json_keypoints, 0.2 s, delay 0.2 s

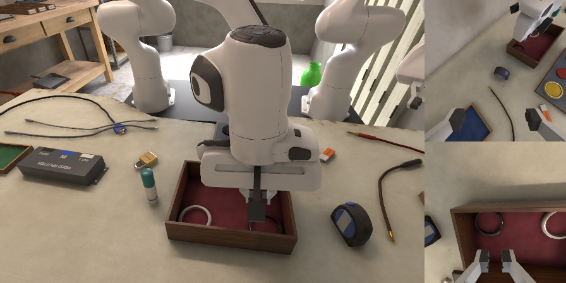R 625 37 92, 10 12 -99, -8 -99 -13, 16. L 539 334 248, 50 -46 -73, -77 -63 -13, 80. Camera 903 -24 444, -77 -7 -63, -10 100 1
{"right": {"points": [613.5, 22.2, 210.9, 626.6, 54.9, 94.8, 623.9, 19.3, 90.1]}, "left": {"points": [478.6, 389.7, 335.4, 500.6, 302.6, 241.4, 577.3, 365.4, 254.3]}}

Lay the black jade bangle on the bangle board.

{"right": {"points": [625.6, 16.8, 201.0, 636.7, 48.5, 84.4, 633.9, 12.8, 80.0]}, "left": {"points": [478.8, 389.9, 335.4, 500.6, 302.7, 241.5, 577.4, 365.5, 254.3]}}
